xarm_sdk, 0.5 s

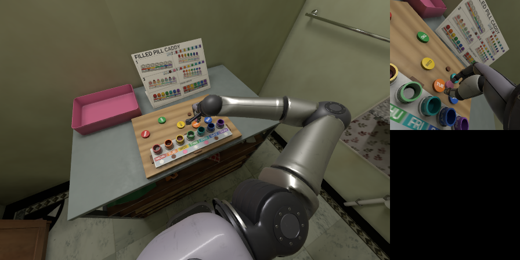R 470 -217 115, 3 0 -100, 99 -10 3, 9, tips 13 24 105, 13 54 106, 6 37 59, -8 34 53. Base. Head -26 55. Camera 115 -34 591, 51 -25 -82, -44 -90 0
arm.set_servo_cartesian([469.6, -216.9, 114.9, 178.5, -0.1, 84.2])
arm.set_gripper_position(90)
arm.move_thumb(12.6, 24.4, 105.1)
arm.move_index(12.6, 53.9, 105.6)
arm.move_middle(5.8, 37.1, 59.5)
arm.move_ring(-8.2, 33.7, 53.3)
base.move(0.0, 0.0, 0.0)
head.move(-26.1, 55.0)

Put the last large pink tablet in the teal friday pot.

arm.set_servo_cartesian([430.0, -220.5, 92.8, 179.0, -0.3, 83.2])
arm.set_gripper_position(0)
arm.move_thumb(12.7, 29.0, 104.2)
arm.move_index(12.9, 49.6, 104.6)
arm.move_middle(5.7, 37.0, 60.2)
arm.move_ring(-8.3, 33.7, 53.2)
base.move(-0.1, -0.1, 0.0)
